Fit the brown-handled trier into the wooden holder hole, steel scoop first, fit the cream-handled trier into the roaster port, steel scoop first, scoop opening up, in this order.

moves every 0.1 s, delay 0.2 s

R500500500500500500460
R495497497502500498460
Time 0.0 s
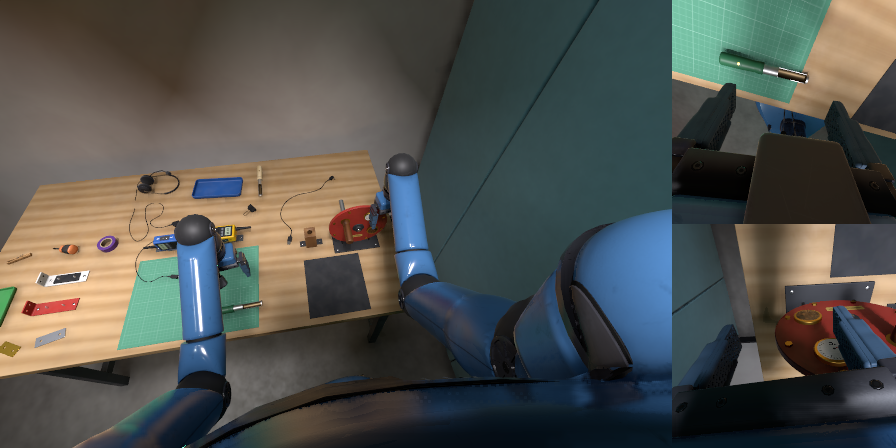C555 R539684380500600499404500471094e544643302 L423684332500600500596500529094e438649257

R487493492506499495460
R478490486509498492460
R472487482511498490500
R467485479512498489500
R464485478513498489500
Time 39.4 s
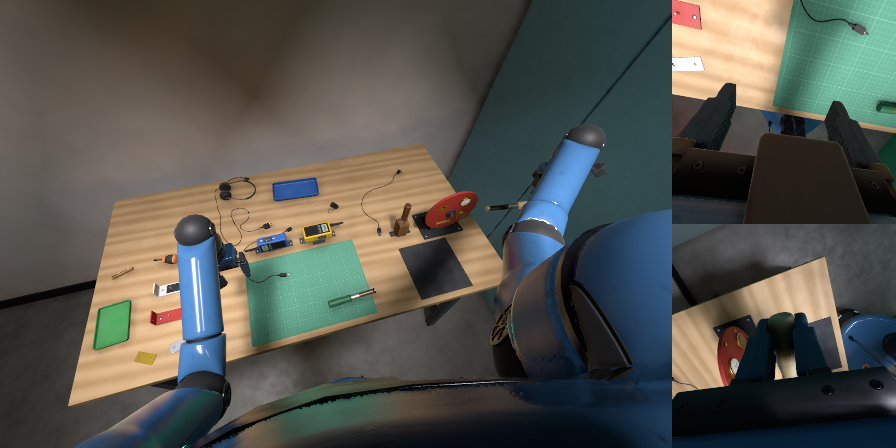C555 R645664380510599498508497400023e592615318 L423684331500600500596500529094e438649256

R483514490499517502500
R481516490499517501500
R480517489498517501500
R478518488498517501500
R477519488499518501500
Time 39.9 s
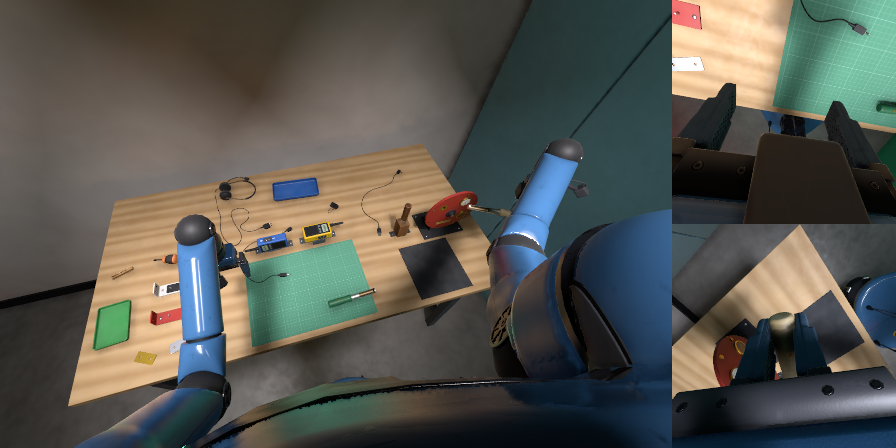C555 R634674374506599492471494404023e585625314 L423684332500600500596500529094e438649257

R476520487499518502500
R476520487499517502500
R477519488499517501500
R478518488498517501500
R479517489498517502500
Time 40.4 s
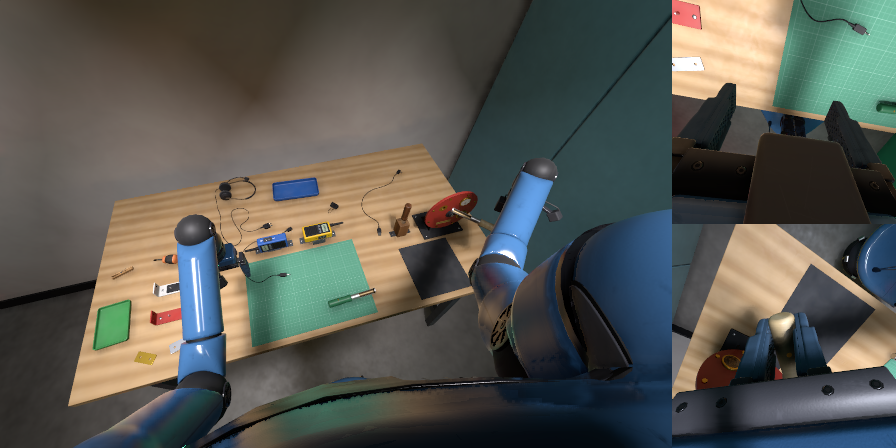C555 R623684368502599489444491418023e579632309 L423684332500600500596500529094e438649257

R480517490499517502500
R482515491499517501500
R484513492499517501500
R485512494499518502500
R486511496499518502500
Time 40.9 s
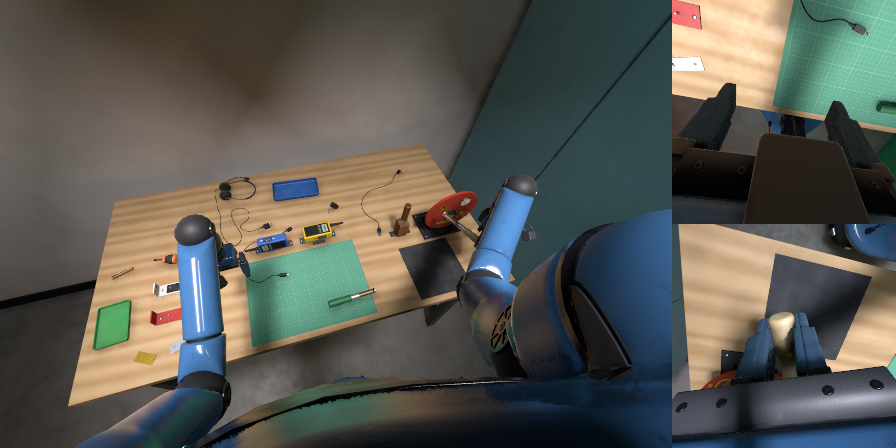C555 R612693362496599486420488441023e573638303 L423684332500600500596500529094e438649257

R488510497499516501500
R491508498499515501500
R494505500499512501500
R497503501500507501500
R499501502501503500500
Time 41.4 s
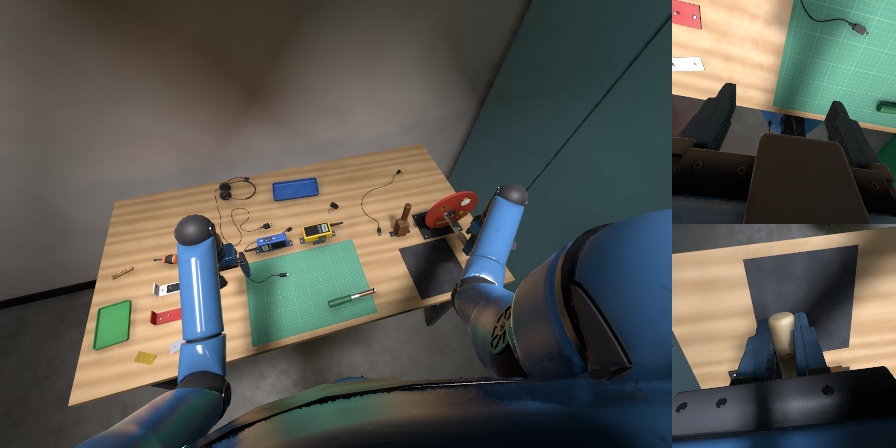C555 R605699361489598486406485471023e571641300 L423684332500600500596500529094e438649257

hold
R499499500500500500500
hold
hold
R498498505499500499500
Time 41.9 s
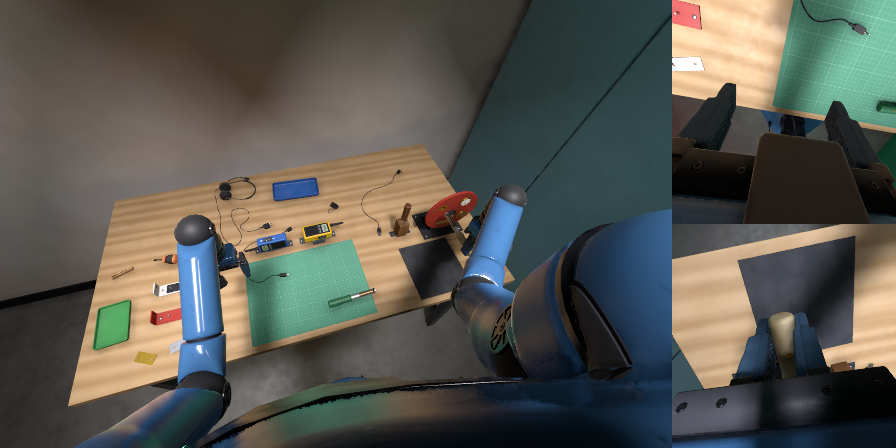C555 R605699361488598487405485473023e571641300 L423684332500600500596500529094e438649257

R497497510
R496497511
R497499509
R498500507
R499499507
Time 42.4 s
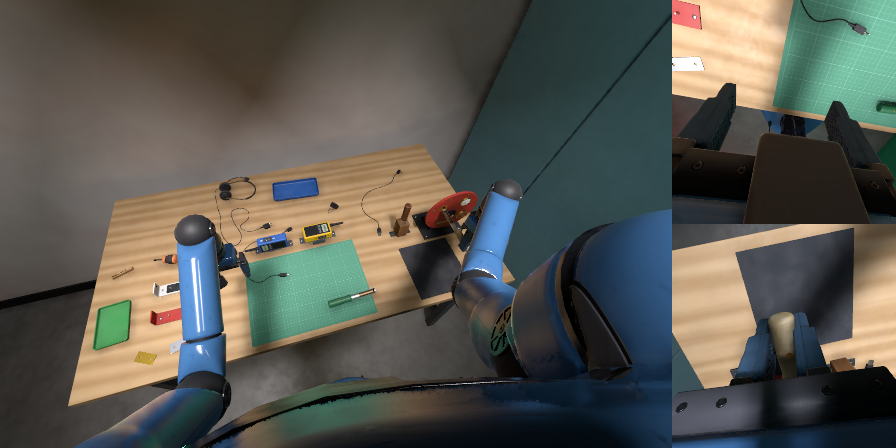C555 R603699365489598486405486474023e571639303 L423684331500600500596500529094e438649256

R498499506
R498499505
R499499503
R500499501500500500500
hold
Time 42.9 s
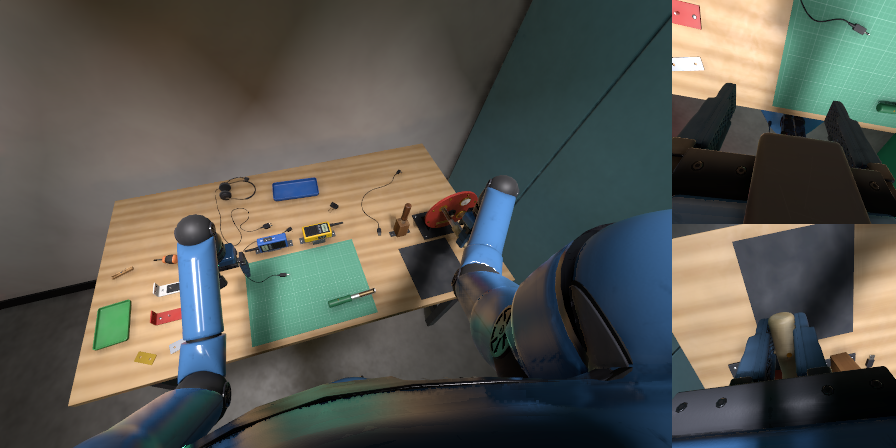C555 R602699368489598486405486474023e571637306 L423684332500600500596500529094e438649257

hold
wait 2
R497500510
R494500521
R493499526
R493500527
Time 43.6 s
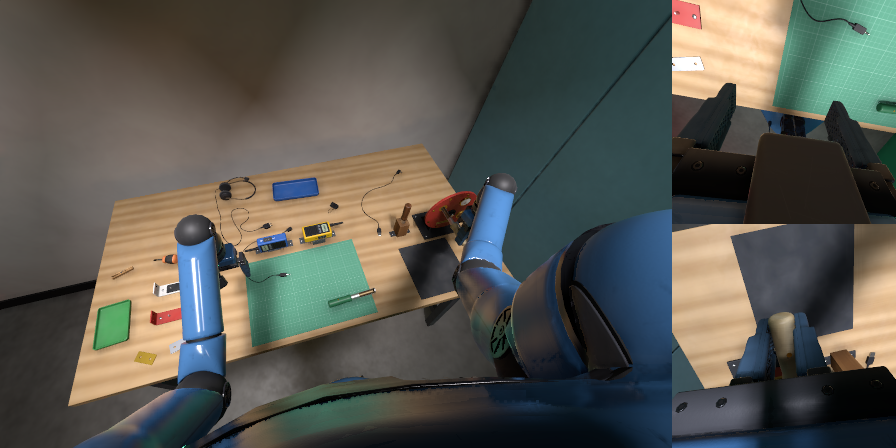C555 R602699372489598486405486474023e572636308 L423684332500600500596500529094e438649257

R493500526
R493499524
R495499518
R497499512
R497499509
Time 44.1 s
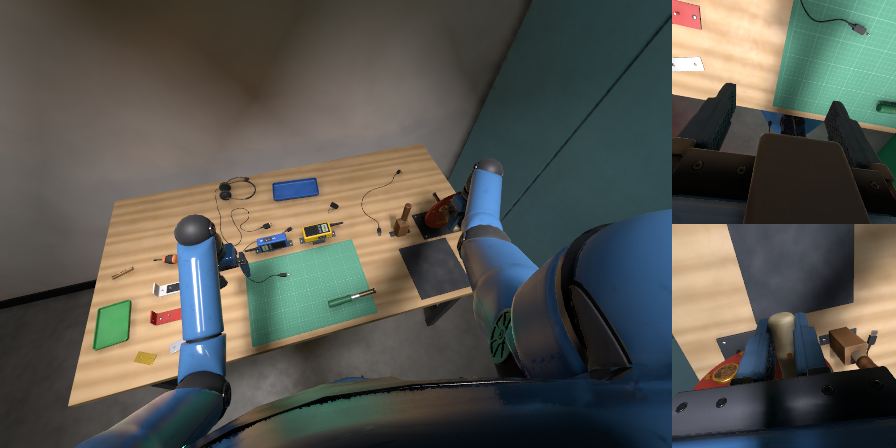C555 R598699385489598485404486474023e573624321 L423684331500600500596500529094e438649256

R498499507
hold
hold
hold
hold
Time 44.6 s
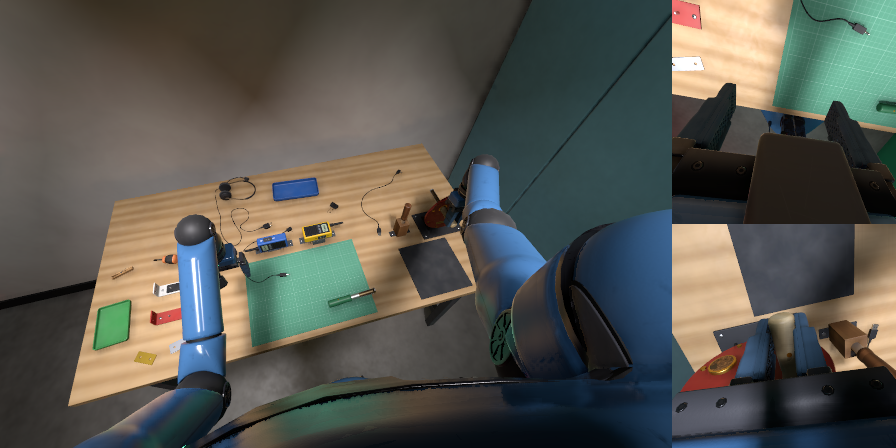C555 R597699389489598485405486474023e574617327 L423684332500600500596500529094e438649257

R499499502500500500537
hold
hold
hold
hold
hold
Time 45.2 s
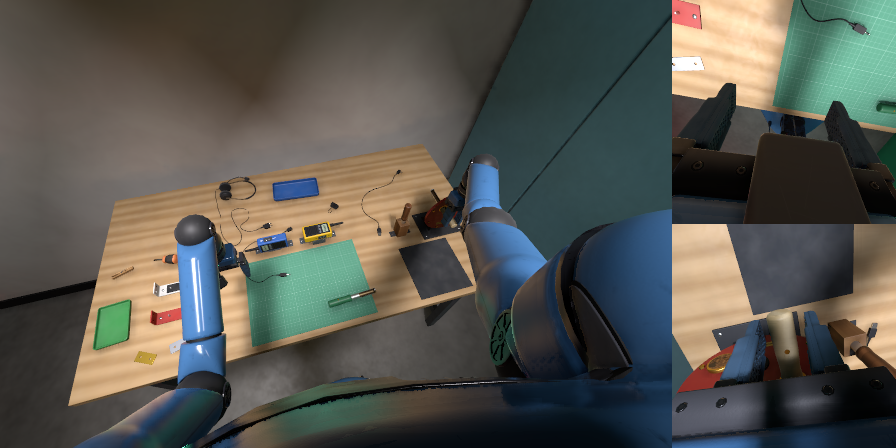C555 R597699389489598485405486474048e574617327 L423684332500600500596500529094e438649257

R502491499
R504477500
R506468496
R509466485
R509471479500500500500
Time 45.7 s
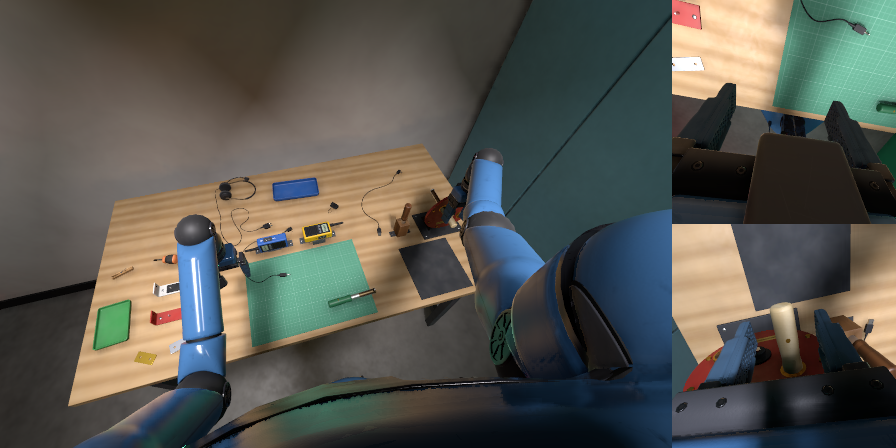C555 R598692389489598486405486474060e574619326 L423684332500600500596500529094e438649257

R508479480
R505487486
R502495494
hold
hold
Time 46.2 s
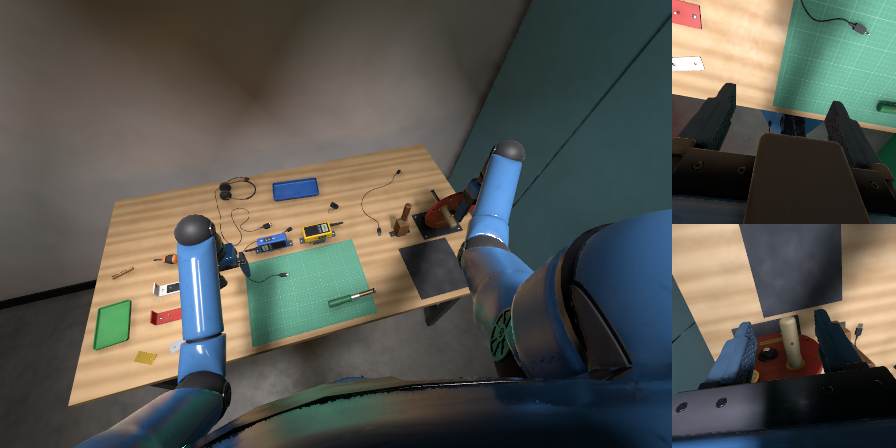C555 R602680381489598486404486474060e574628317 L423684332500600500596500529094e438649257

hold
hold
hold
hold
hold
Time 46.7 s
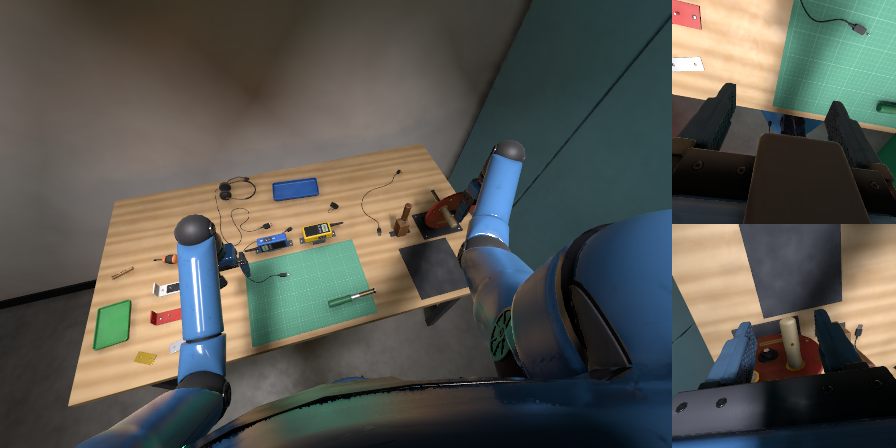C555 R602680381489598486404486474060e574628317 L423684331500600500596500529094e438649256

hold
hold
hold
hold
hold
hold
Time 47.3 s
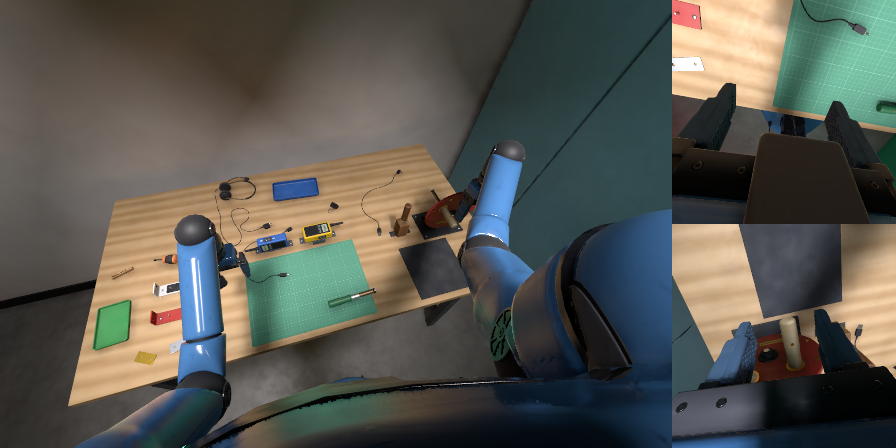C555 R602680381489598486404486474060e574628317 L423684331500600500596500529094e438649256

hold
hold
hold
hold
hold
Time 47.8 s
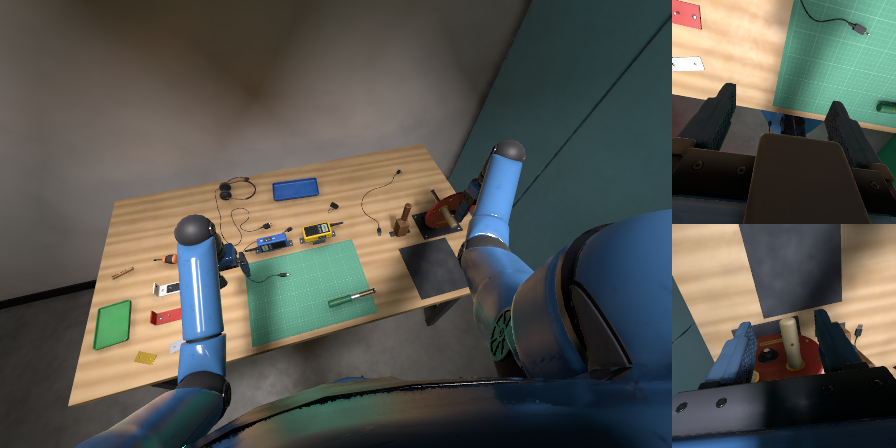C555 R602680381489598486404486474060e574628317 L423684332500600500596500529094e438649257

done
